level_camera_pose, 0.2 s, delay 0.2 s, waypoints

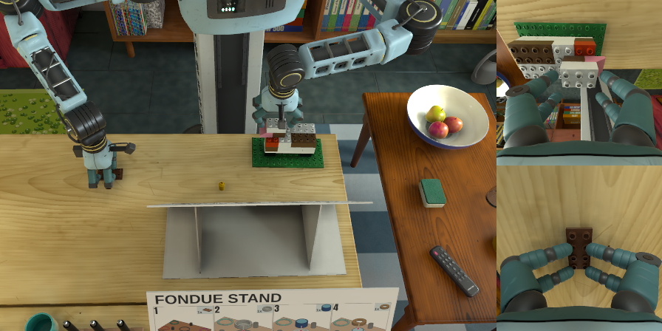R -330 1000 638, 0 100 0, 8 0 -100, 15, tips 19 -16 109, 19 16 109, -19 16 109, -19 -15 109. L 100 870 736, 0 98 21, -100 0 -1, 57, tips 19 36 131, 19 -37 131, -19 -35 131, -19 35 130. Base. Camera 1001, 3 83 56, 100 -4 0
R417750410500600500508500400015t500500500i500500500m500500500r500500500 L525718434500598521400500499057t500500500i500500500m500500500r500500500 B500500500

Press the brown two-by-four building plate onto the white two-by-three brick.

R418750410500600500508500400000t500505496i500494496m500493496r500506496 L525717434500598521400500498057t499500500r500501500
